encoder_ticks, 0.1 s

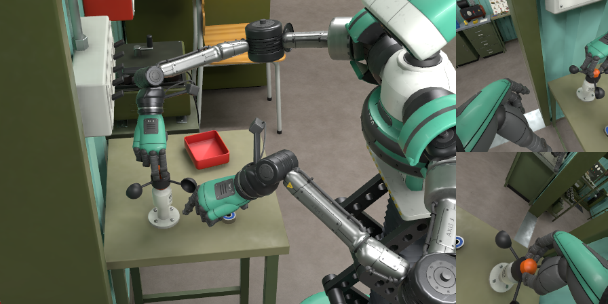R joints 82 31 -76 62 108 -72 -61, 586 -107 159, -1 0 -100, 8 100 0, 22, tips 14 28 124, 24 64 125, 6 66 125, -10 43 56, -22 42 51. L joints 58 64 -45 123 66 -68 61, 483 150 256, -1 -41 -91, -100 0 1, 72, tips 15 12 123, 15 -106 124, 6 -44 74, -10 -40 67, -21 -39 60. Torso joints 285. Base. Camera 588 1137 1176, -10 -78 -62, -99 14 0
2977,2404,1187,2755,3282,1233,1358,22,14,28,124,24,64,125,6,66,125,-10,43,56,-22,42,51,2709,2776,1533,3449,2804,1278,2744,72,15,12,123,15,-106,124,6,-44,74,-10,-40,67,-21,-39,60,285,0,0,2048

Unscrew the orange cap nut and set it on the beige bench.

2977,2403,1187,2754,3282,1233,1358,7,15,38,121,23,60,123,6,61,123,-10,43,56,-21,41,52,2708,2777,1534,3449,2804,1279,2743,72,15,12,123,15,-106,124,6,-44,74,-10,-40,66,-21,-39,60,285,0,0,2048
